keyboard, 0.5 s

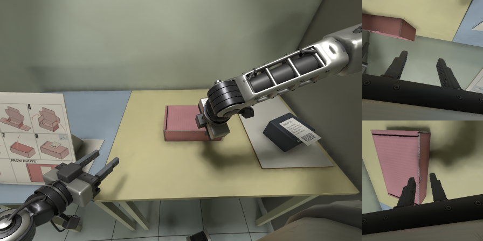R 85 376 336, -3 90 43, 27 42 -87, 29. L -220 383 223, 33 34 88, -94 0 35, 60. Base. Head -19 46. Camera 503, 0 71 70, 100 0 0

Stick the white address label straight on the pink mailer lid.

R> d1 L> d1 w1 B 0 0 0.6
